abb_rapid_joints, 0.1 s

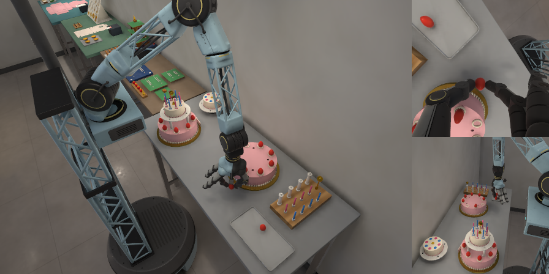R joints 31 51 -22 119 -131 -22 -54, 403 -412 114, -3 2 -100, -77 64 4, 20, tips 0 -23 176, 30 111 168, 0 20 178, -30 112 167. Torso joints 766. Camera 21 -992 1075, 32 65 -69, 86 -50 -8
MoveAbsJ [30.9,50.7,-22.4,119.0,-130.5,-22.2,-53.5], vmax, fine, tool0;
g_MoveTo 20.3;
Set_thumb [0.0,-23.1,176.0];
Set_index [30.3,111.4,167.8];
Set_middle [0.0,20.4,178.1];
Set_ring [-30.3,111.6,167.0];
Set_torso [766.1];

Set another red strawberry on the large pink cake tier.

MoveAbsJ [24.6,48.7,-23.1,120.9,-131.1,-22.9,-47.8], vmax, fine, tool0;
g_MoveTo 5.4;
Set_thumb [0.0,-19.8,175.1];
Set_index [30.3,116.7,163.4];
Set_middle [0.0,15.0,176.4];
Set_ring [-30.3,111.3,167.2];
